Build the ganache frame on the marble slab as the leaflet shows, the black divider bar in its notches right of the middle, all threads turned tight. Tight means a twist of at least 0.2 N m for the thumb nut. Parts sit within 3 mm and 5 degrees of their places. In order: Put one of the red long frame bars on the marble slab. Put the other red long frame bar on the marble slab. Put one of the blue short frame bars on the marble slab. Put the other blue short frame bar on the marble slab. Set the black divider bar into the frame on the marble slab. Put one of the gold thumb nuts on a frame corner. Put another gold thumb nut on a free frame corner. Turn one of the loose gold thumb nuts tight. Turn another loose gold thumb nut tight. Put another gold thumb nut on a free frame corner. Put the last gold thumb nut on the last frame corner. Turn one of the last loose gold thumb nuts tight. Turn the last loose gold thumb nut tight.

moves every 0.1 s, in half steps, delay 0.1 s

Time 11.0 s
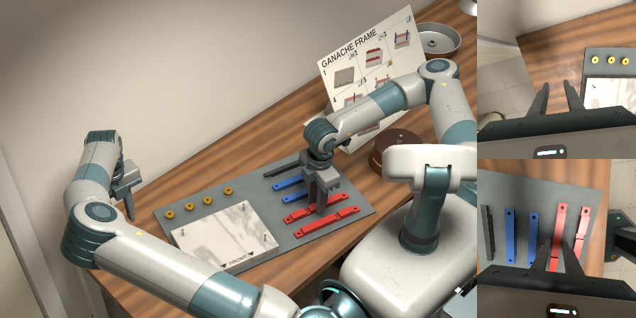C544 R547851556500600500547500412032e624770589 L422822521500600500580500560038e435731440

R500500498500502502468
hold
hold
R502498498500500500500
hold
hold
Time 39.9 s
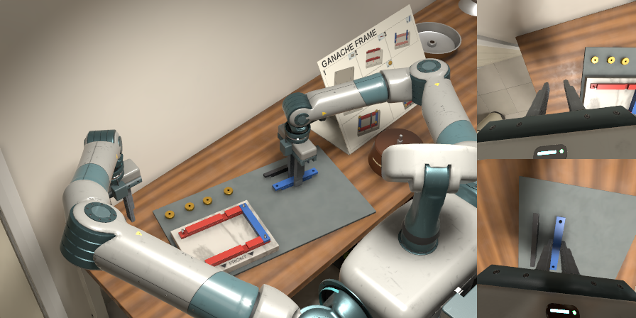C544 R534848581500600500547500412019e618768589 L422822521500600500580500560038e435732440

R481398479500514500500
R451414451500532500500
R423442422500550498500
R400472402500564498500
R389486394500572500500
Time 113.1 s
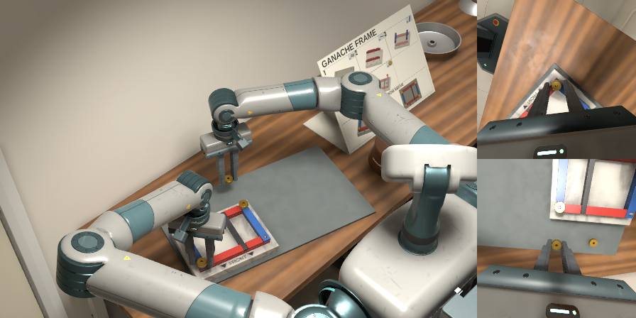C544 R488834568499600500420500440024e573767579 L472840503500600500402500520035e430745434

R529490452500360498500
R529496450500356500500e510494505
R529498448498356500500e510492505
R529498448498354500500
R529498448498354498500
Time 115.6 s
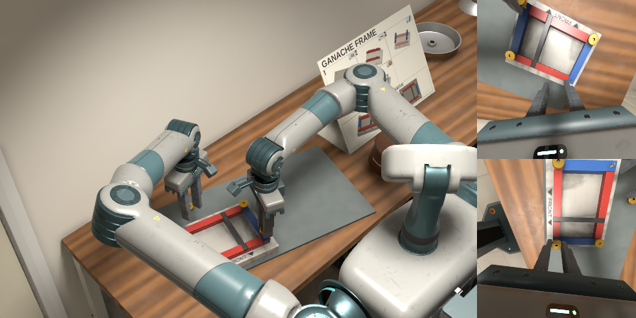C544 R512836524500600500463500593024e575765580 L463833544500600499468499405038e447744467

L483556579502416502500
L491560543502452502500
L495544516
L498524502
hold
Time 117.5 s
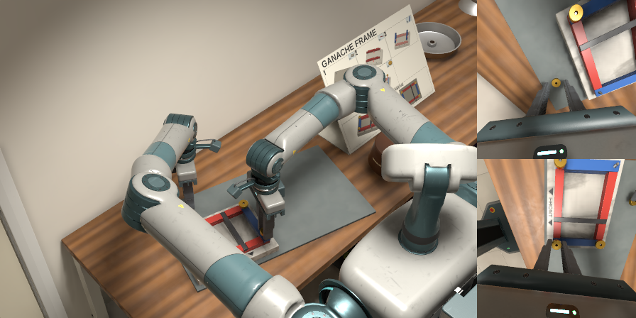C544 R512837524499600500463500593024e575766580 L460844558500600500526500404038e454751476

L500520498
L500524498500492500500
L500528498
L500528498500498500500
L502520498
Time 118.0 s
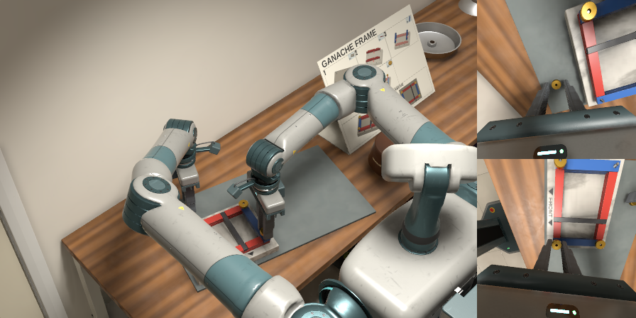C544 R512837524499600500463500593024e575766580 L460850558500600500532500405038e454755476

hold
hold
L502500498500500500462
hold
L500498498
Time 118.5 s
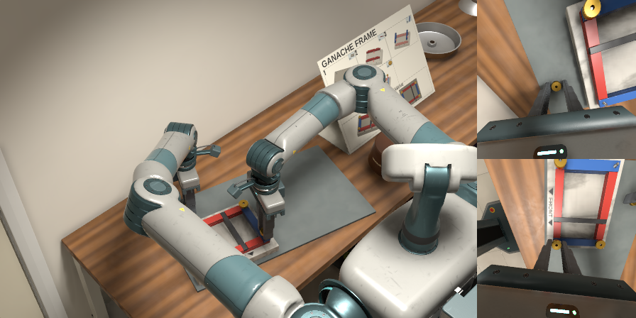C544 R512837524499600500463500593024e575766580 L460851558500600500532500405024e454756477

hold
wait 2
L502472496
L502444496500498500500
L502408494500484500500
L501392488500462500500
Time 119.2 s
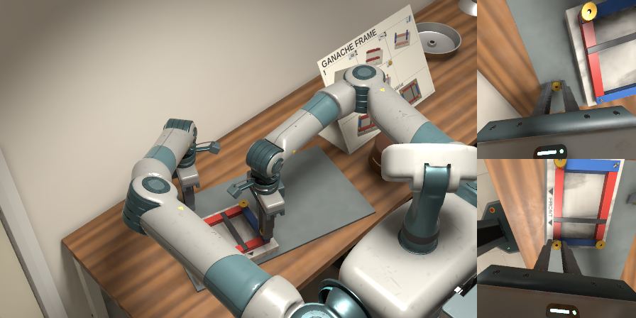C544 R512837524499600500463500593024e575766580 L460842557500600500536500407024e454751475

L501412478500426500500e495436484
L498446468500392500500e493446482
L500478464500370500500
L498492462500360500500
L498496460500356500500
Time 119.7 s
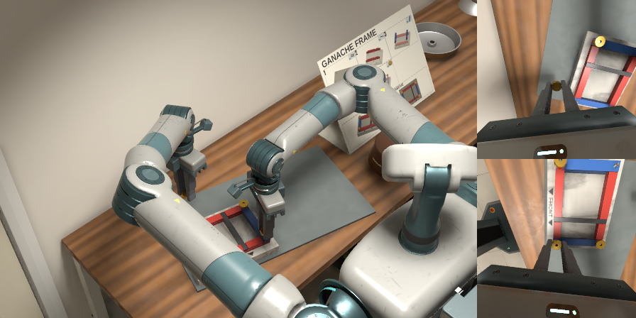C544 R512837524499600500463500593024e575766580 L459833551500600500592500460024e452739471

L497496458500356500500
L499496458500356500500e497464484
L500498460500356500500e501460484
L500498460500354500500e503458484
L500498460500350500500e505460488
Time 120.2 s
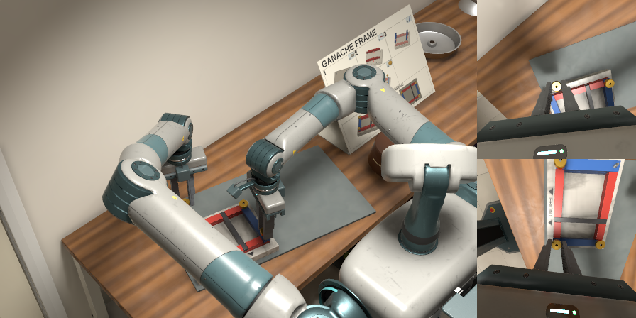C544 R512837524499600500463500593024e575766580 L459833544500600500587500549024e450731466

L497498458500348500500e507458488
L497496458500348500500e511454489
L497498458500348500500
L499498458500348500500
L499498458500350500500
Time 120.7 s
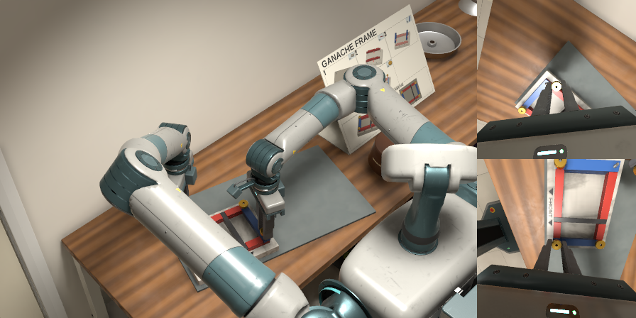C544 R512837524500600500463500593024e575766580 L458833536500600500499500600024e453720463

L500498460500354500500
L498504464500372500500
L498512472498398500500e502496498
L499518482500434500500e486518495
L499518488500464500500e476532493
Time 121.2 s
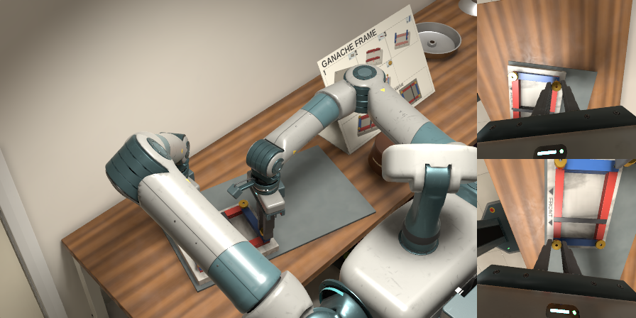C544 R512837524499600500463500593024e575766580 L458835530499600500425499566024e455714462

L502514494e480530495
Le482528495
L502502498
R502498498
hold
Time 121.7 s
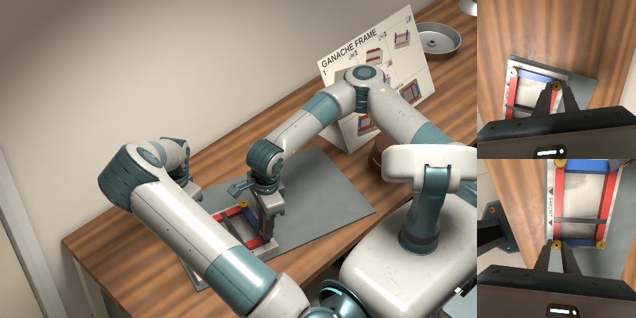C544 R512837524499600500463500593024e575766580 L458837529500600500421499561024e452718461

hold
R502502498500498500500 L502502500500484500500e492518502
R502504498500496500500 L500504500500472500500e488524501
R500506498 L500506500500472500500
R500508498 L500508500
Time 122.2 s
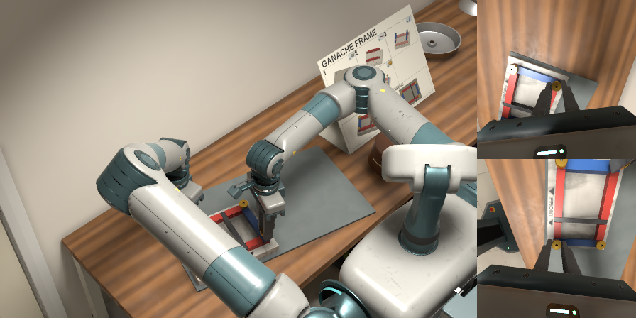C544 R512838524500600500461500592024e575766580 L457838529500600500414500552024e451720460

R500512498 L502510500
R502514498500506500500 L502512500
R502512498500546500500 L502510498
R502506498500594500500 L500506498500508500500
R500502496500628500500 L502502498500548498500e469544484
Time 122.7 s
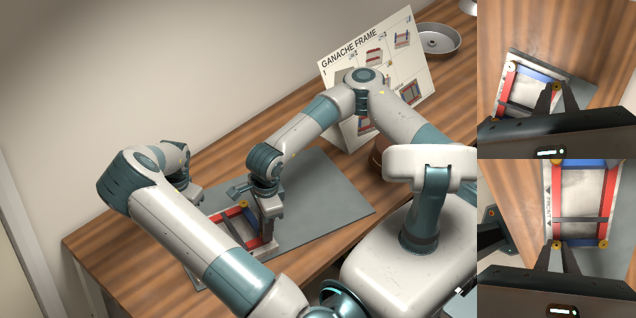C544 R512840524500600500490500600024e575768580 L457840530500600500414500551024e451721461

R500502496498644500500 L502502498500594500500e448574469
R500502496498650500500 L502502498500628500500
R500502496500652500500 L502500498500644498500
R500502496500654500500 L502500498500650498500
R500502496500654502500 L502500498500654498500
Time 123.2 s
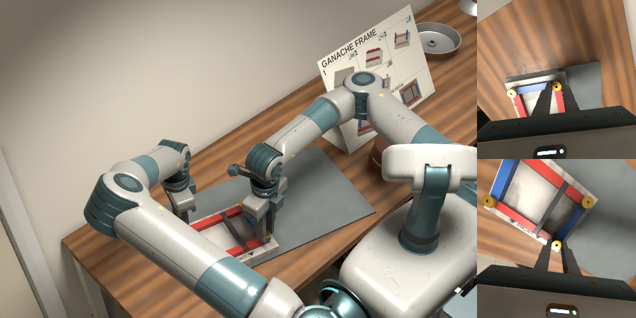C544 R511840524500600500575500566024e575771579 L457840530499600500476500597024e443732456

R500502496500654502500 L502500500500654498500
R500502496500654502500e500516498 L502500500500654500500
R500502498498652502500 L502500500500654500500e490532495
R500502498498652502500 L502500500500654500500
R500502498498654502500 L502500500500652500500
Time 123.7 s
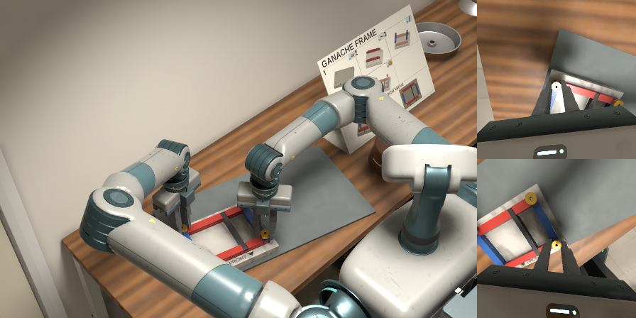C544 R511840524500600500594500466024e575774579 L457840530500600500575500566024e440739453

R500502498498654502500 L502500500500652500500e492528496
R500502498500654502500 L502500498500652500500
R500502498500652500500 L502500498500652500500
R500502498500652500500 L502500498500652500500e496520500
R500502498500654502500 L502500498500652500500
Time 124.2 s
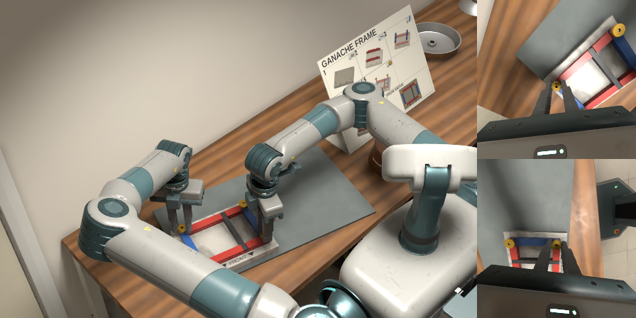C544 R511840524500600500515500401024e575779578 L457840530500600500594500466024e438743452

R500502498500654502500 L502500498500652500500
R500500498500654500500 L502500498500652500500
R502500498500654500500 L502500498500652500500
R502500498500654500500 L502500498500652500500e498518502
R502500498500652500500 L502500498500652500500
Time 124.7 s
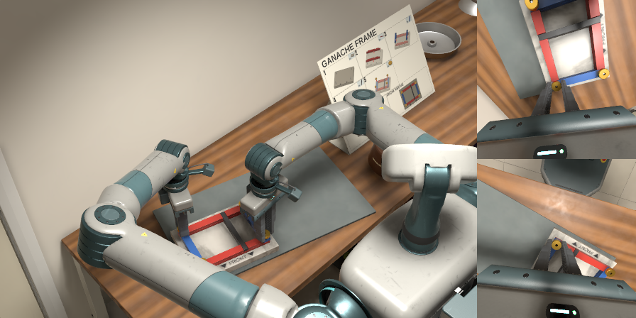C544 R511840524500600500414500449024e576784577 L457840530500600500504500400024e437747451

R502500498500652500500 L502500498500652500500
R502500498500652500500e500524494 L502500498500652500500
R502500498500646500500 L502500498500652500500
R502500498500606500500 L502500498500652500500e500514504
R500500498500560500500 L502500498500644500500
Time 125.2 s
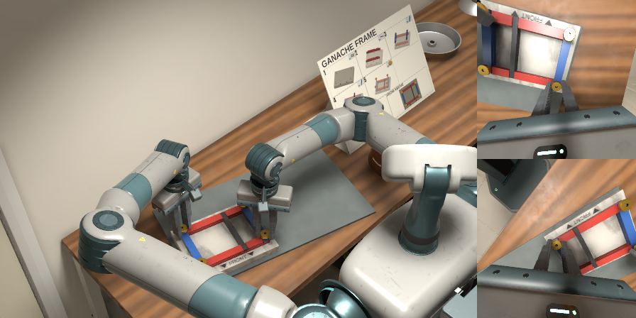C544 R511840524500600500407500535024e576789576 L457840530500600500420500440024e436750450

L502500498500604500500
L502500498500560500500
hold
hold
hold
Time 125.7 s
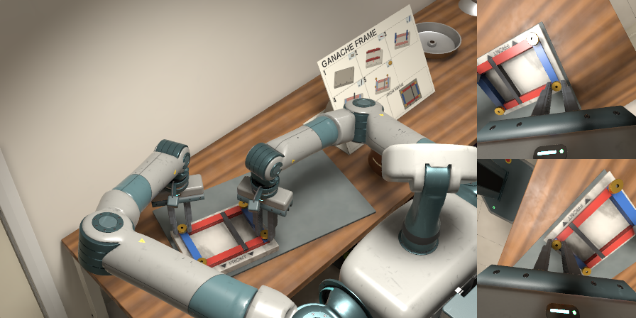C544 R511840524500600500411500545024e576789576 L457840530500600500402500482024e436750450

hold
hold
R500500498500500500511 L502500498500498500511
hold
hold
R502498498
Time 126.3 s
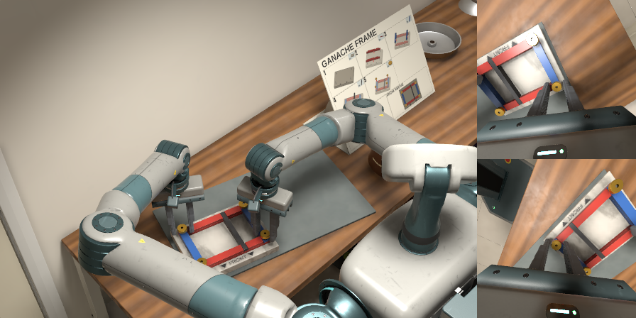C544 R511840524500600500411500545035e576789576 L457840529500600500402500482035e436751450

hold
hold
L502498500500476500500
L502498500500430500500
L502498500500390500500e504490506
L502498498500366500500
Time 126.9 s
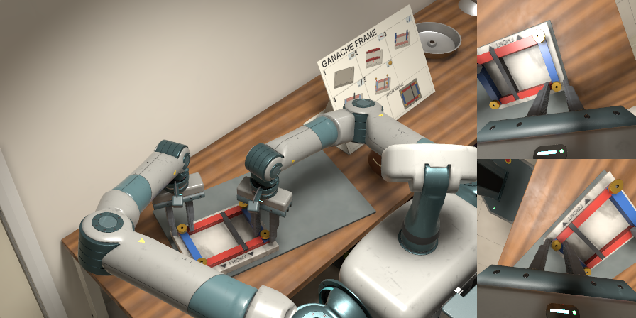C544 R511840524500600500411500545035e576789576 L458840530500600500412500453035e436750450

R502498498500474500500e501468510 L502496498500358500500
R502498498500430500500e497404522 L502498498500356500500
R502498500500388500500e497386524 L502498498500356500500
R502498500500364500500 L502498498500356500500
R502498500500354500500 L500498498500358500500
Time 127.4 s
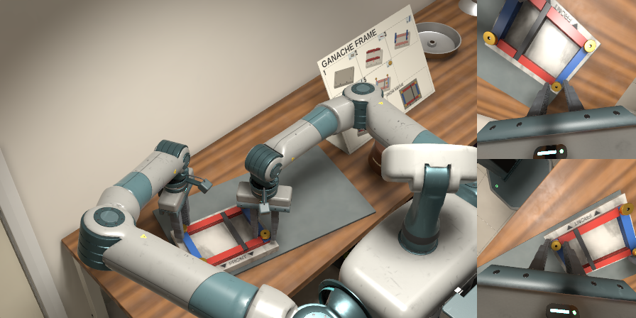C544 R511840524500600500400500496035e575775579 L458840529500600500493500400035e437747451

R502498500500352500500 L502498498500358500500
R502498500500350500500e502480504 L502498500500358500500e507488510
R502498498498350500500 L502498500500358500500
R502498498498348500500 L502496500500358502500
R502498498500348500500 L502498498500358502500
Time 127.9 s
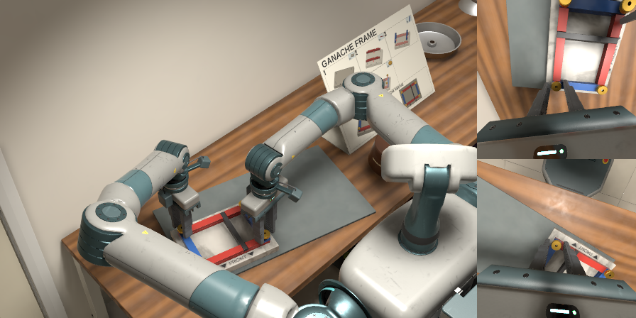C544 R511840524500600500454500411035e575770579 L457840529500600500580500440035e437744452

R502498498500350500500e498484500 L502498498500358500500e506488508
R502500498500350500500 L502498498500358500500
R500500498500350500500 L502498500500358500500
R500498500500348500500 L500498500500360502500e511482513
R500498500500348500500 L502498498500360500500
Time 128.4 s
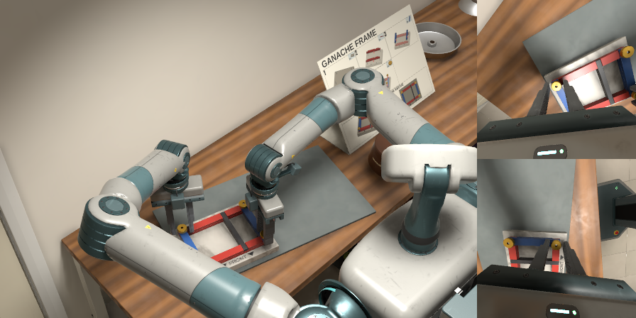C544 R511840524500600500564500424035e575767580 L457840530500600500590500545035e439741453

R502498498500350500500 L502498498500358500500
R502500498500350500500 L502498498500358500500
R502498498500350500500e500486500 L502498500500358502500e513478511
R502498498500348500500 L502498498500358502500
R502498498500348500500 L502496500500358500500
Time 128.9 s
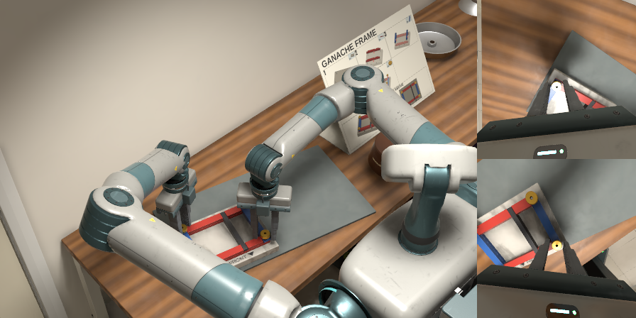C544 R511840524500600500600500509035e574765580 L458840529500600500520500598035e441736454

R502498498500350500500 L502496498500358500500e515476513
R502500498500350500500 L500498498500358500500
R502500500500350500500 L500498498500358500500
R502498500500348500500e500490500 L502498500500378500500
R500498500500348500500 L502498498500420500500
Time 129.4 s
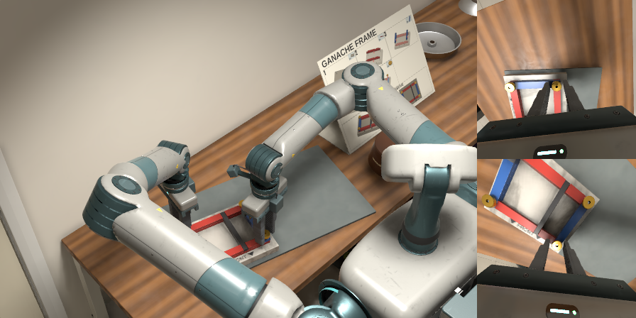C544 R511840524500600500540500591035e574763580 L458840529500600500430500571035e444730456

R500498498500366500500 L502496500500462500484
R500500498500412500500
R502500498502454500500
L502498498
R502498498500496500484
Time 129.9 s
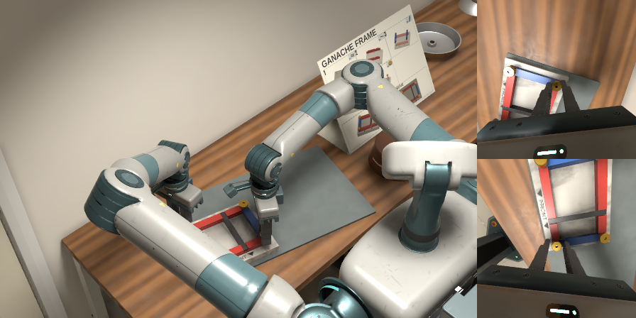C544 R511841524500600500481500598035e574762579 L457840530500600500419500558025e444729457

R502498498500500500500 L502498498500500500493
L502498498500500500504
hold
hold
R502498498500500500493
R502498498500500500504
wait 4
R502498498500548500500
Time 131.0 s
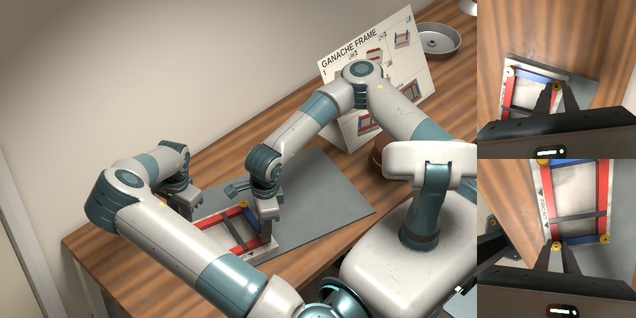C544 R511840524500600500481500598025e574762579 L457840530500600500419500558025e444729457

R502498498500594500500 L502498498500504500500
R502498498500632502500 L502500498500542500500e488530495
R502498498500644502500 L504500498500590500500e465578478
R502498496500648500500 L502498498500626500500e456600469
R502498496498650500500 L502498498500642500500
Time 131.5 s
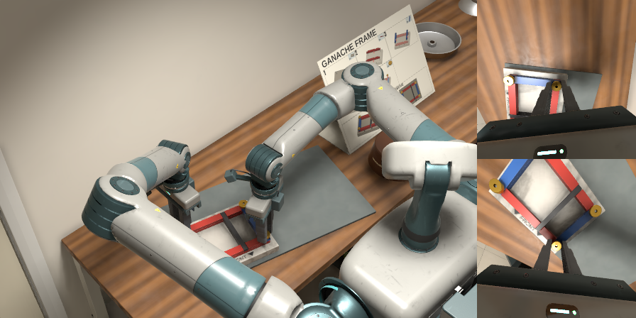C544 R511841524500600500567500574025e574764580 L457840530499600500455500590025e440736454

R502498496498650500500 L502498498500648498500
R502498496500652500500 L502498498500650498500
R502498496500652500500e498512498 L502500498500650498500
R500498496500650502500 L502500498500650500500
R500498496500650502500 L502500498500652500500
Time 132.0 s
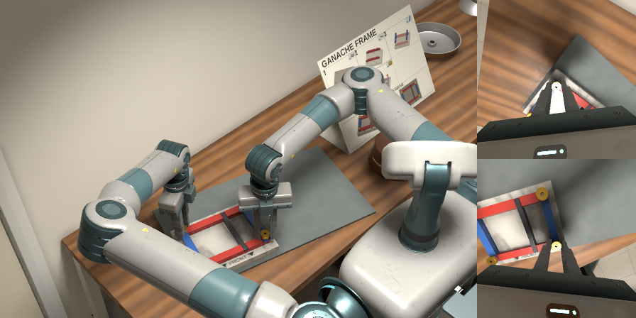C544 R511841524500600500599500487025e575767579 L457840530500600500547500588025e437745451

R500498496498650502500 L502500498500652500500e498518502
R500498496498652502500 L502500498500652500500
R500498496500652502500 L502500498500650500500
R498498496500652502500 L502500498500650500500
R498498496500650502500 L502500498500650500500
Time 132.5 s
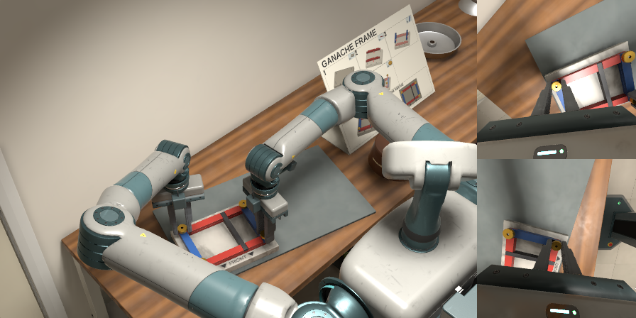C544 R512841524500600500527500404025e575771579 L457840530500600500600500491025e436748451

R498498496500650502500e502516498 L502500498500652500500e500516500
R498498496500650502500 L502500498500652500500
R498498498500652502500 L502500498500652500500
R498498498500652502500 L502500498500650500500
R498498498500652500500 L502500498500650500500e500510502
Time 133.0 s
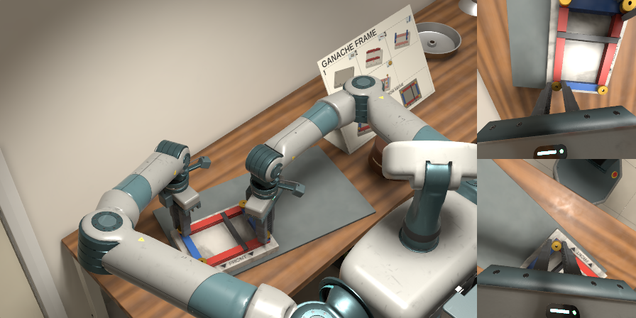C544 R512841524500600500436500423025e576774579 L457840530500600500549500413025e436750450

R498498498500650500500 L502500498500650500500
R498498498500650500500 L502500498500652500500
R500498498500650500500e500520496 L502500498500652500500
R500498498500648500500 L502500498500652500500
R500498498500614500500 L502500498500650500500e502508506
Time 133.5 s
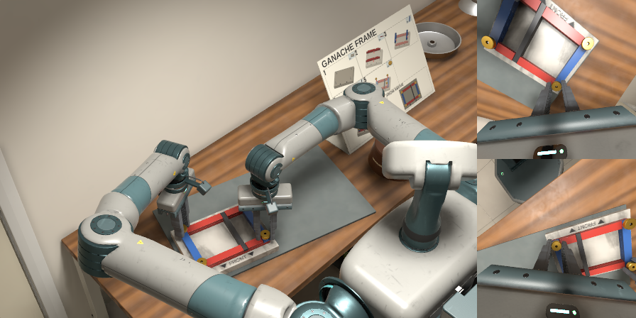C544 R511841524500600500402500518025e576779578 L457840530500600500448500415025e435752450

R500498498500568500510 L502500498500650500500
L502500498500616500500
L502500498500572500510
hold
hold
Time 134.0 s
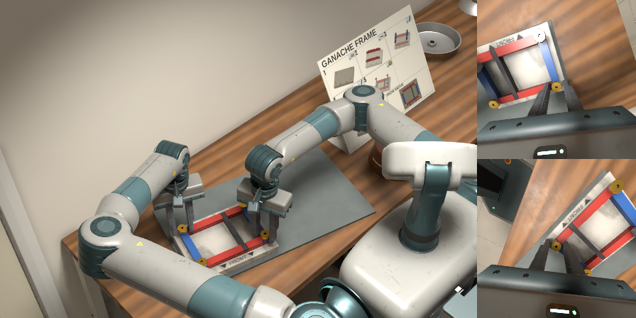C544 R511841524500600500411500546035e576780578 L457841529500600500404500472035e435753450

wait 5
L502496500
hold
hold
L502498500
hold
hold
L502498498500452502500
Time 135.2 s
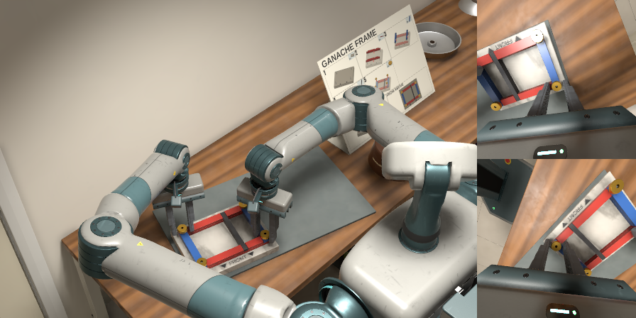C544 R511841524500600500411500546035e576780578 L458840530500600500404500472035e435753450

R502498500500494500500 L502498498500404502500
R502498500500456500500e498466506 L502498500500368500500
R502498500500412500500e496448508 L502498500500356500500
R502498500502376500500 L502498498500352500500e504490508
R502498498500358500500 L502498498500350500500
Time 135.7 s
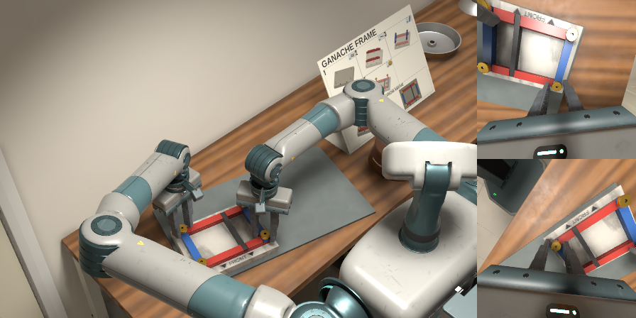C544 R511841524500600500400500509035e575774579 L458840530500600500455500411035e436752450

R502498498500352500500 L502496498500350500500
R502496500500350502500 L502498498500350500500
R502498500500350502500 L502498498500350500500
R502498498500350500500 L502498498500348500500e504492508
R502498498500348500500 L502498500500348500500
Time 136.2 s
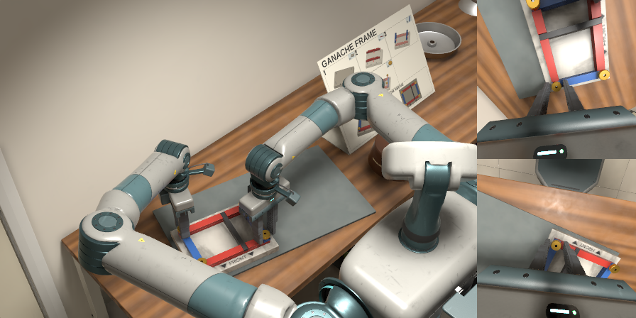C544 R511841524500600500443500418035e575770579 L458840530500600500556500417035e436750450

R502498498500348500500e496478500 L500496500500350502500
R502498500500348500500 L500496498500350502500
R502498500500350500500 L502498498500350502500
R500498498500350500500 L502498498502348500500
R500498498500350500500 L502498500502350500500e504488508
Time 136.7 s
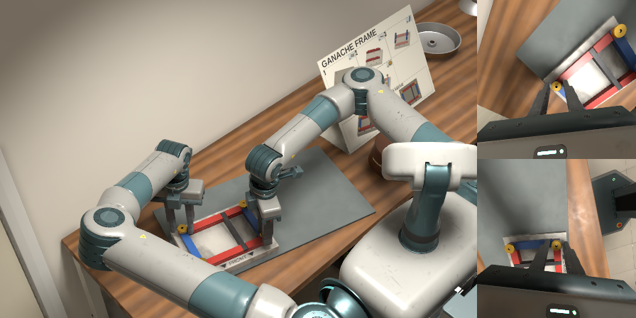C544 R511841524500600500545500411035e575767580 L458840530500600500600500509035e437748451

R502498498500350500500 L502498500500350500500
R502498500500350500500 L502498498500350500500
R502498500500348500500 L502498498500348500500
R502498500500348500500 L502496498500348500500
R502498498500348500500e498484500 L502498498500350500500e509482511
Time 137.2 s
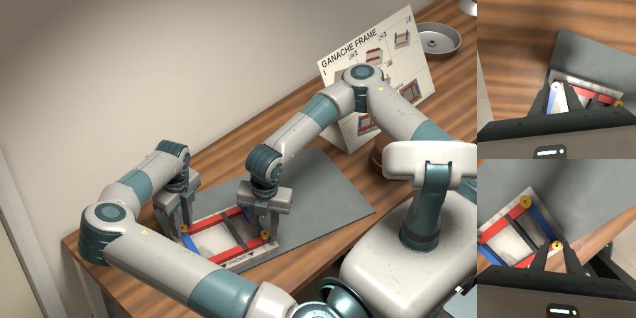C544 R511841524500600500600500507035e574764580 L458840530500600500530500596035e437745451

R502498498500350500500 L502498498500350500500
R502496498500350500500 L502496500500350500500
R502498498500350500500 L502496500500350500500
R502498498500350500500 L502498498500352500500
R500498500500350500500 L500498498498388500500
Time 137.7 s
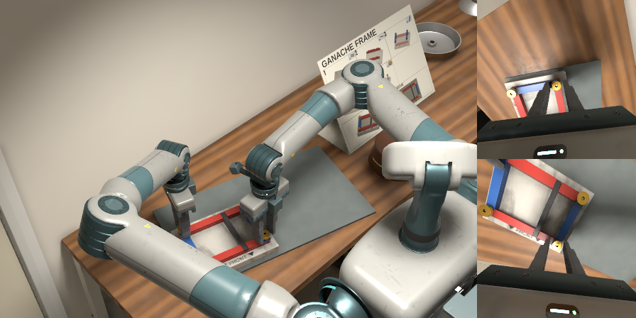C544 R511840524500600500552500585035e574762580 L458840530500600500439500580035e438740453

R500498500502350500500e494484498 L500498498498434500484
R502498500502382500500
R502498498500428500500 L502498498500490500500
R502498498
R502498500500490500484
